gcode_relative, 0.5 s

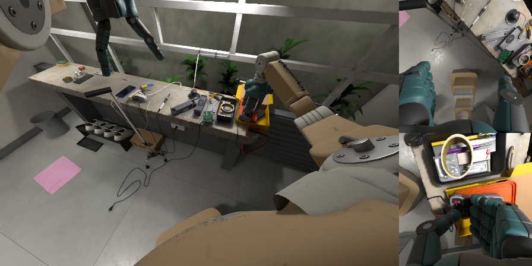R 537 -570 118, 5 -6 -100, 61 -79 8, 23, tips 0 -26 180, 43 22 183, 14 22 183, -14 22 183, -43 22 183. L 660 -33 435, 1 0 -100, 0 -100 0, 156, tips 0 97 180, 43 -93 183, 14 -93 183, -14 -93 183, -43 -93 183. Camera 101 -37 635, 57 -26 -78, -42 -91 0

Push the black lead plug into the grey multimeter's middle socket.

T1 G91 G1 X0.9 Y-0.6 Z-1.4 A0.0 B0.0 C0.0 S22.9
